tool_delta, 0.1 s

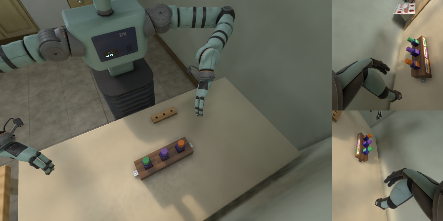R -387 517 118, 14 92 -36, 94 -24 -26, 45, tips 13 10 105, 21 67 105, 5 68 105. L 149 523 356, 15 92 -37, 33 31 89, 59, tips 13 -3 104, 20 -75 105, 5 -75 106. Base. Camera 724, 1 83 55, 100 -1 0

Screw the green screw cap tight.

done
